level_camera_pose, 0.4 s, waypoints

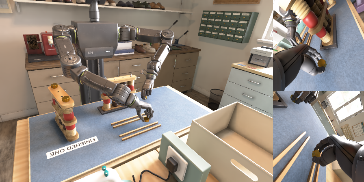R 73 480 656, 28 95 -13, 84 -17 51, 19, tips 12 22 104, 21 52 105, 4 55 105, -8 34 52, -17 33 47. L 78 485 890, 0 100 0, 38 0 92, 22, tips 12 -19 104, 20 -54 105, 5 -53 105, -9 -34 55, -18 -33 50. Base. Camera 526, 2 45 89, 100 -5 0
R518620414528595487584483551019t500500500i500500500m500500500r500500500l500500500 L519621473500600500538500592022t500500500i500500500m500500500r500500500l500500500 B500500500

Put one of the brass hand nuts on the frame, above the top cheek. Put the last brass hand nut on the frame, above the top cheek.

R506597421529595490576483562003t503529489i497485495m500486494r500500498l500500497 L519606473500600500538500592005t502474491i498515495m499512495r500500496l502500497
